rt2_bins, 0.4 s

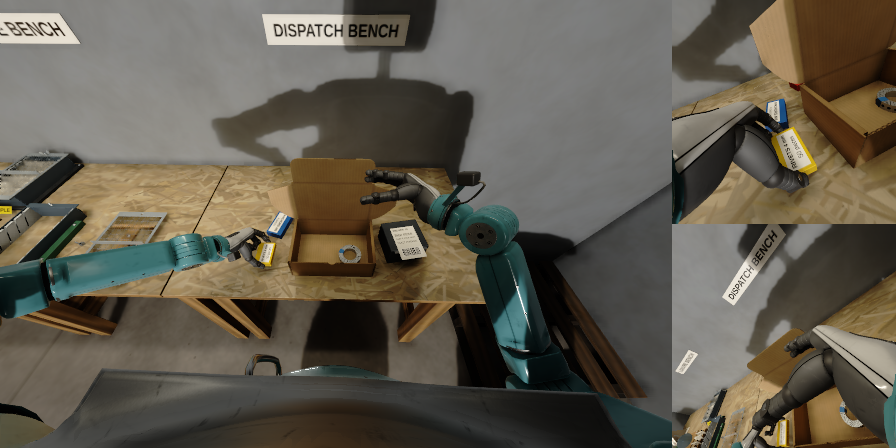R 451 -50 331, 13 99 -10, 95 -15 -27, 96, tips 15 -12 123, 21 106 124, 4 106 125. L 446 236 57, 0 -44 -90, -100 0 0, 46, tips 15 -6 124, 15 -90 126, 6 -44 64. Base. Head 2 51. Camera 98 3 643, 63 3 -78, 4 -100 0

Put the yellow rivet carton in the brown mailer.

0 128 128 128 128 128 128 0 128 128 128 128 128 128 128 128 128 138 103 161 128 128 128 171 128 128 128 128 128 128 128 127 127 128 128 128 128 128
